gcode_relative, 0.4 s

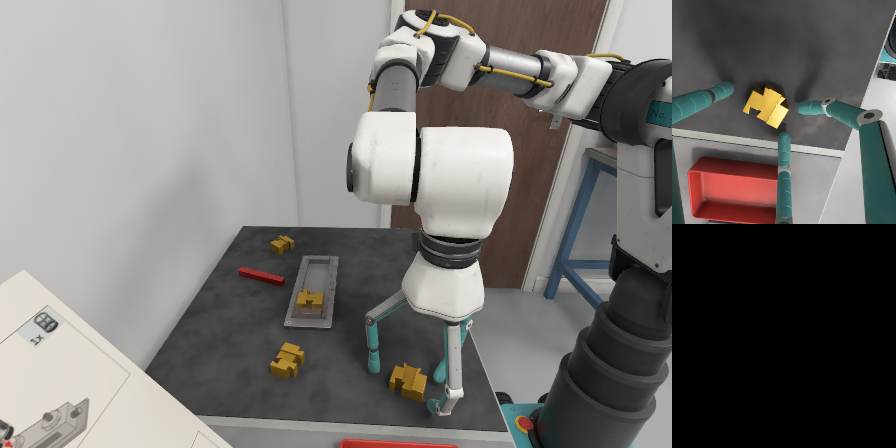R 453 182 20, 0 0 -100, -91 42 0, 67, tips 0 -70 199, 21 12 200, -21 13 199. Base. Camera 565 473 408, 1 -89 -46, -100 0 -2

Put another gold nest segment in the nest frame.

G91 G1 X0.0 Y0.0 Z0.0 A0.0 B0.0 C0.0 S41.6
M100 (thumb) 0.0 21.3 0.0
M100 (index) -11.0 -6.4 -0.6
M100 (middle) 11.0 -6.4 -0.1
